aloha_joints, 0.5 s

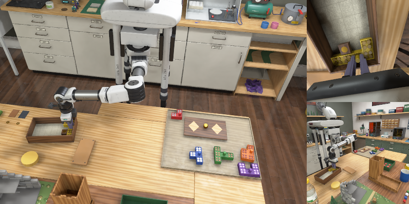R joints -12 102 98 107 80 80 -14, 604 -315 43, -1 1 -100, -98 -18 1, 13. Torso joints 636. Base. Camera 1516 209 1137, -73 -6 -68, -12 99 3
[-0.211, 1.781, 1.702, 1.871, 1.398, 1.393, -0.243, 0.12, 0.636, 0.000, 0.000, 0.000]

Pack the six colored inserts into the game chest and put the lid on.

[-0.210, 1.778, 1.706, 1.871, 1.402, 1.389, -0.243, 0.21, 0.636, 0.000, 0.000, 0.000]
